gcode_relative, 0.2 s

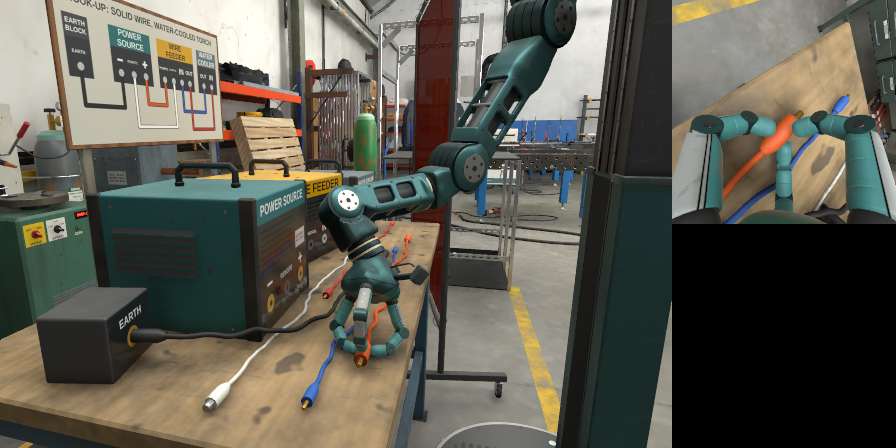R 353 426 9, -1 62 -78, 85 41 32, 22, tips 0 -19 136, 17 10 135, -16 9 136. Base. Camera 233 1003 344, 26 -94 -22, -96 -27 -1

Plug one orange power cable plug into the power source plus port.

G91 G1 X0.3 Y0.2 Z9.1 A-0.4 B-3.2 C-0.2 S4.8
